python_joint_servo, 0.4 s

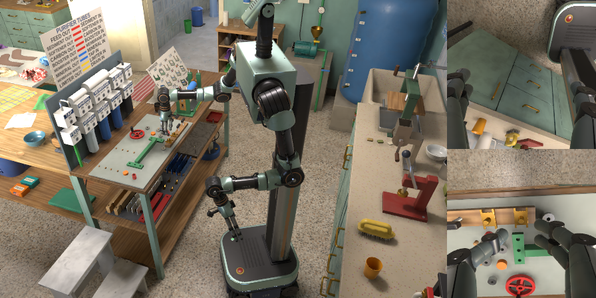R joints 11 26 81 25 -93 -64, 474 -410 112, 0 0 -100, 49 87 0, 34, tips 0 -26 145, 12 24 147, -12 25 147. L joints -20 9 109 -1 -111 90, 223 315 76, -36 17 -92, -5 -99 -16, 126, tips 0 75 145, 12 -74 147, -12 -74 147. Torso joints 934. Base. Camera 440 1286 1293, -13 -77 -62, -98 18 -1
right.servo_j([0.197, 0.448, 1.416, 0.441, -1.624, -1.122])
right.gripper.move(0.034)
right.move_thumb(0.000, -0.026, 0.145)
right.move_index(0.012, 0.024, 0.147)
right.move_middle(-0.012, 0.025, 0.147)
left.servo_j([-0.345, 0.154, 1.907, -0.015, -1.937, 1.570])
left.gripper.move(0.126)
left.move_thumb(0.000, 0.075, 0.145)
left.move_index(0.012, -0.074, 0.147)
left.move_middle(-0.012, -0.074, 0.147)
torso.move(0.934)
base.move(0.000, 0.000, 0.000)

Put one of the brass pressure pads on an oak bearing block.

right.servo_j([0.200, 0.444, 1.404, 0.435, -1.616, -1.126])
right.move_middle(-0.012, 0.024, 0.147)
left.servo_j([-0.344, 0.155, 1.906, -0.013, -1.937, 1.570])
base.move(0.000, 0.001, 0.000)
